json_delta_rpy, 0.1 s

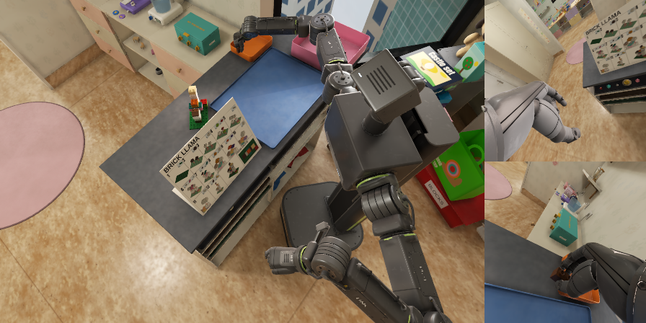R 356 -724 180, 0 1 -100, 39 -92 -1, 10, tips 12 26 104, 20 49 105, 5 49 105, -9 34 48, -18 34 44. L 381 299 361, 0 0 -100, -97 26 0, 30, tips 13 -10 104, 12 -69 105, 5 -37 63, -8 -34 55, -17 -32 50. Base. Camera 454 389 1157, -2 -45 -89, -99 15 -6

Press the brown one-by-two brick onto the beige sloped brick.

{"right": {"position": {"x": 22.3, "y": 16.8, "z": 4.8}, "rotation": {"roll": 0.0, "pitch": 0.1, "yaw": -2.7}, "grip": 0.00}}
